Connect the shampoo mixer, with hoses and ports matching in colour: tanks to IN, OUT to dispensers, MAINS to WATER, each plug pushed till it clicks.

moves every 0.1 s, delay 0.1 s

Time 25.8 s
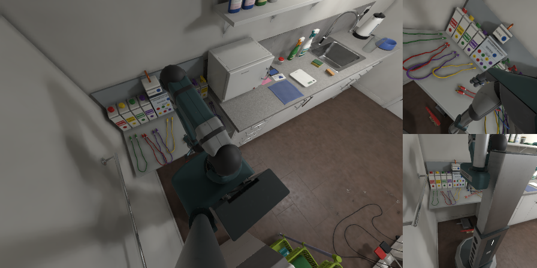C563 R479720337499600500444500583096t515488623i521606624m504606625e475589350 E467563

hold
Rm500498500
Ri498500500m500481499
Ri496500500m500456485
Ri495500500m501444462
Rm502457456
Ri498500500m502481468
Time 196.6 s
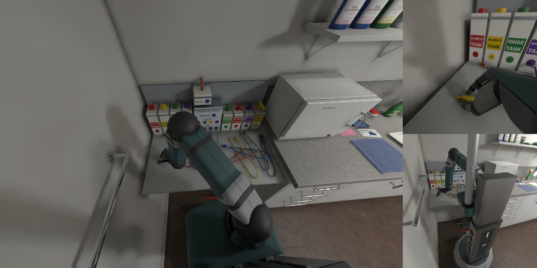C549 R433700364438579496490497599007t515533624i517566625m507545563e487576321 E490549

Ri499499501m500498507
Ri499499500m500498508
Rm500500506
R501499500m500500502
R502495500m500501501
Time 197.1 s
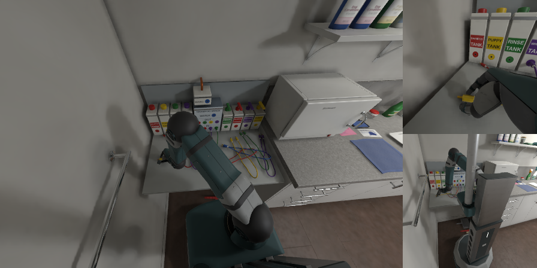C549 R433700364438579496490497599011t515528624i516566625m507543572e487576321 E490549

R504489500
R506481499500501500500m500500501
R508476499t500499501m499500502
R509473499500501500500
R509474499500501500500
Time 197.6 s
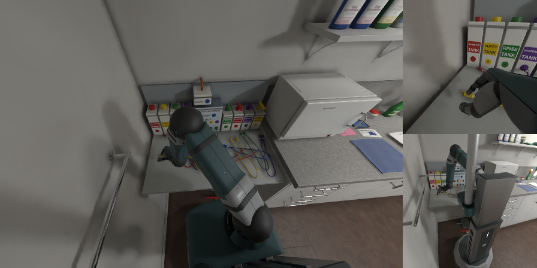C549 R436691364438579497491497600012t515528624i516566625m506543573e491570319 E490549

R508478499500501500500m500500501
R505485499
R502493499
R500497500
hold
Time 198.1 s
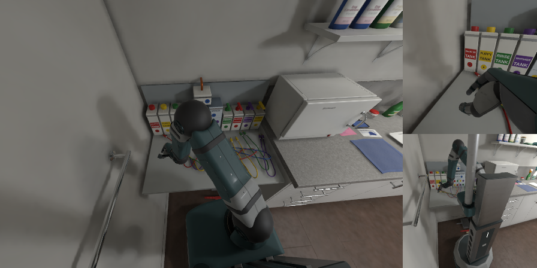C549 R439683363438579498492497600012t515527625i516566625m506543574e496562315 E490549

hold
hold
R501497503500501500500t500498500i499502501
R502493508500502500500
R504491519499504502500i500502500
R507492530499507504500
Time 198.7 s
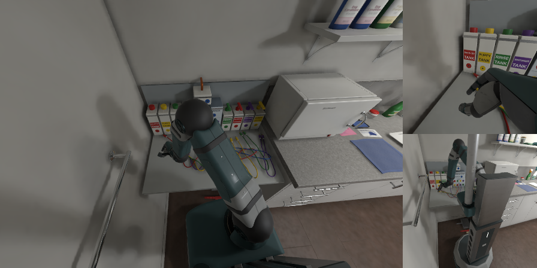C549 R439681366438579499494497600015t515526625i515568626m506543574e497561314 E490549

R509495539499510505500
R510499544499511506500
R511502546499511507500
R511503548500511507500
R512505548500511507500
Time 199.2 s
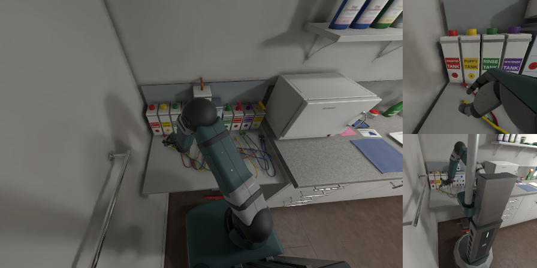C549 R443680387431572509512499599015t515525625i516568625m506543574e500564321 E490549

R512508548500510507500
R511510544500509506500
R510511538500508505500
R508510526500505503500
R506508514
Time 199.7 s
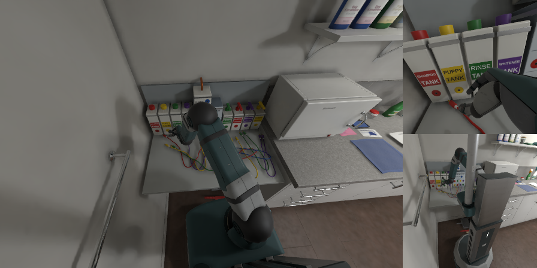C549 R447684409426564520527502596015t515525625i516568625m506543574e502575331 E490549

R503504505
hold
hold
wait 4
R499500500
R498501500
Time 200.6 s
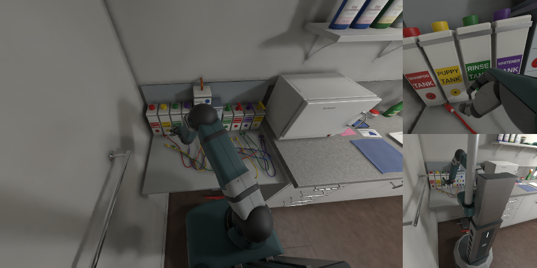C549 R448686411426564521528502596015t515525625i516568625m506543574e502578333 E490549

R495504499
R491508497500499500500
R487512497500498500500
R485514497500497500500
R484516498
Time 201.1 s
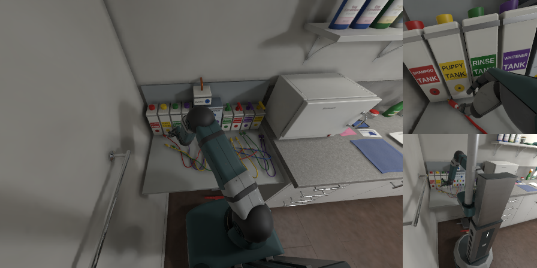C549 R443689410426564519526502596015t515525625i516568625m506543574e500581334 E490549

R485519498500498500500
R486521499500498500500
R489520501
R494515502
R498510501501499500500
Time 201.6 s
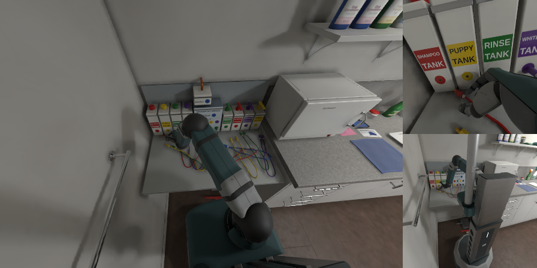C549 R436699410425564516523502597015t515525625i516568625m506543574e496590335 E490549

R499506499502498498500
R499504497503497497500
R499504497503497496500i499500500
R499504497502497497500
Rt497504500i499496500
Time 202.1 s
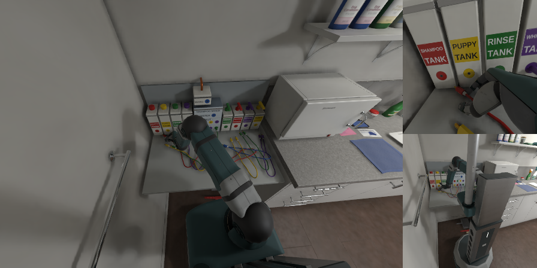C549 R436701409427566516519497598014t518527624i516569625m506543574e495593336 E490549

hold
Ri500495500
Rt497504500i500494500
Rt497504500i500494500
Rt497505500i500493500
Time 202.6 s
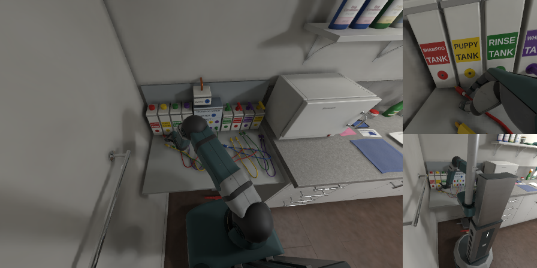C549 R435701409427566516518496598008t518531625i516566626m506543574e494593336 E490549

Rt497505499i500492499
Rt497505499i500491499
Rt498505499i501491499
Rt498504500
Ri501493499
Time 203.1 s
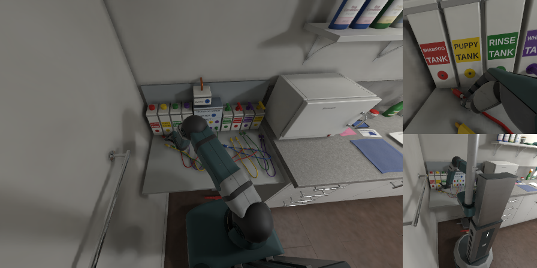C549 R435701409427566516518496598000t517537624i516558626m506543574e494593336 E490549

Rt498504500i501493499
Rt497505500i500493499
Ri500492498
Rt498509497i501489496m500500499
Rt499517493i503480492m500500497
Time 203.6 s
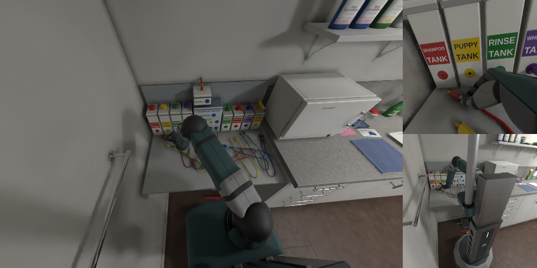C549 R435701409427566516518496598000t518539625i516555627m506543574e494593336 E490549

Rt500524490i505474489
Rm500500497
Rm500500497
Rm500500497
Rm500500497
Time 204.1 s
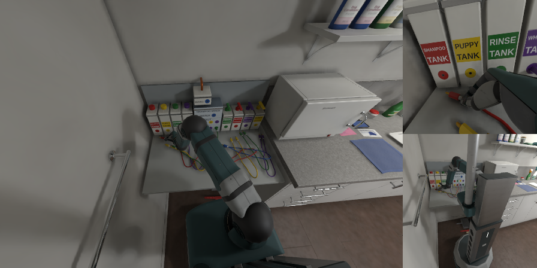C549 R435701409427566516518496598000t518538625i516554626m506543570e494593336 E490549

R502504500m500500497
Rm500500497
Rm500500497
Rm500500497
Rm500501498
Rm500501498
Rt500522491i504478490m500501500
Rt499510496i502491496m500499504
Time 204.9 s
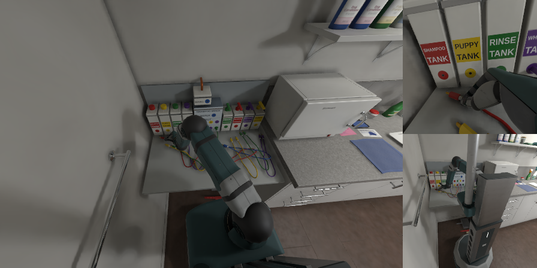C549 R435701409427566516518497598000t518538625i516554626m506545563e494593336 E490549

R501504500t498496499i500505499m500500506
Rt497491499i498510499m500498508
Rt497489500i498511499
Rt496488500i498511499m500499504
Rt495490500i498510500m500500502
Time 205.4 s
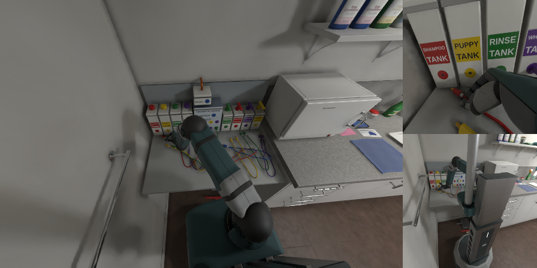C549 R435701409427566516518497598003t518533624i516561624m506542572e494593336 E490549

Rt495491500i498507500m500501502
Rt496498500i499505500
R501502499t499513498i502490498m500501499
R494502502t500524493i503479494m500500497
R481501506500498499500t501529489i504473490
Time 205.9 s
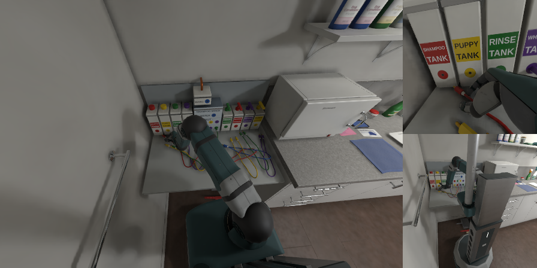C549 R435701409427567516518497598000t517539622i516559622m506544572e494593336 E490549

R478501507500497500500t501521491i503481492m500500497
R487502504t501513495i502487496m500500497
Rt500506499i501494499m500500497
Rt500502500i501497500m500500497
R500503500t500505499i501495499m500500497
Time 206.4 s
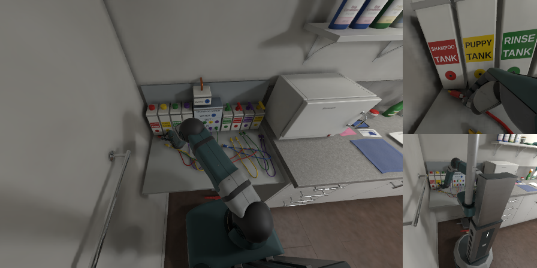C549 R429701411427567514516497599000t517541622i516558623m507544568e492596335 E490549

Rt500515495i502486495m500500497
Rt502522490i504478490m500500497
Rt502523489
Rt502523489i504477489m500501498
hold
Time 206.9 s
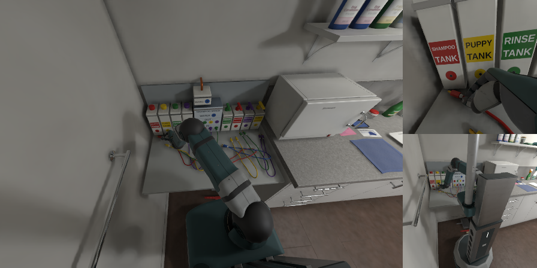C549 R428701411427566514516497599000t517541622i516558624m507544564e492596335 E490549

Rt502523489
Ri503476489m500501499
Rt501523489
hold
Rt502524488i504475488
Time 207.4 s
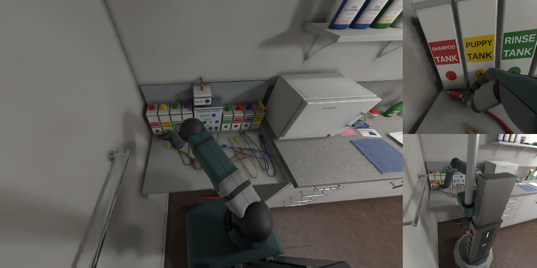C549 R428701411427566514516497599000t517542622i516558624m507545563e492596335 E490549

Rt502525488
hold
R500503496
R499503492500499499500
R498503490
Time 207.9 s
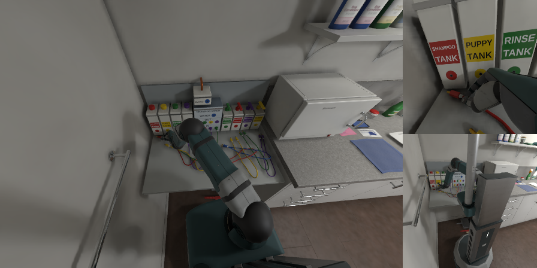C549 R428701410426566514516497599000t517542622i517558624m507545563e492596335 E490549

R497503489499499499500
R497503489499499500500
R498503489500499500500
R499502492500499499500t500516493i502482492m500500502
Rt499499499i500497498m500498506
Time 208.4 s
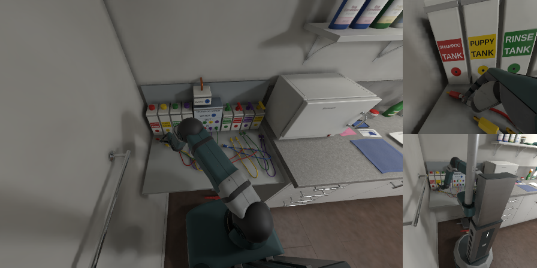C549 R427701405426567512513497599000t517542623i516558624m507545563e491594334 E490549

R500503499t499487502i499507501m500497508
Rt499485502i499509501m500499508
Rt498483502i499510502
Rt497486502i499509502m499501504
Rt496489501i499507501
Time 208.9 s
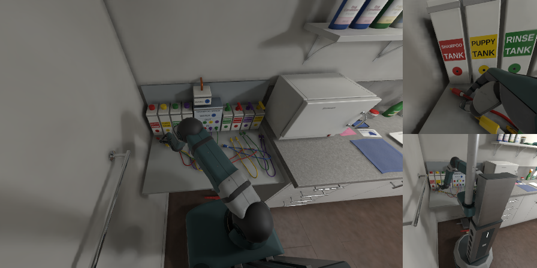C549 R427701405427567512513497599009t518530624i516565625m507543572e491594334 E490549

hold
Rt495493500m500500501
Rt496498500i499501500
Rt498510498i501490498m500500498
Rt500522495i503479494m500500497
Rt501532489i505471488m500500497
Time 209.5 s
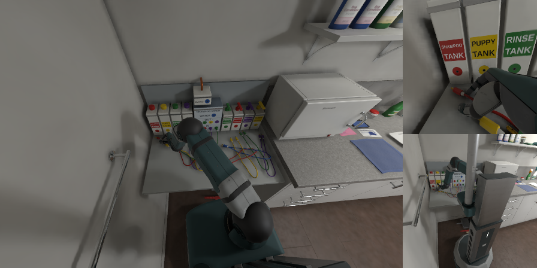C549 R427701405426567512513497599015t518525624i515567625m506544574e491594333 E490549

R502502500500500500500t500523491i503480491m500500497
R503498500t497488503i498513503m500500502
R505493500t496485504i498515504
R508485499500501500500t496483504i498516504m500500502
R510479498t499493501i500506501m500500501
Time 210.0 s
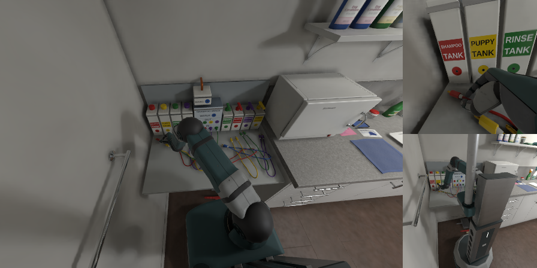C549 R428700404427567512513497599006t516532624i515563624m506544573e491593333 E490549

R511475497500501500500t500501500i500499500m500500501
R511474497500501500500i500496499
R510477498500501500500
R508482498500501500500
R504490499t501501499
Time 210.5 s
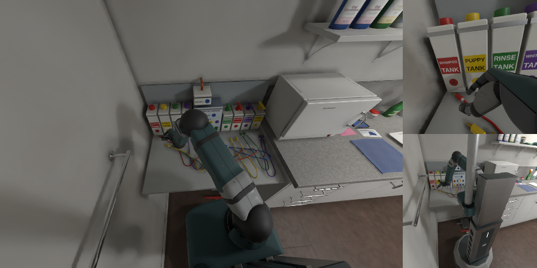C549 R433687403427567514516497599013t515527625i515567625m506543574e496580330 E490549

R501496500
hold
hold
hold
R500498500t500498500i500502500
R501496501
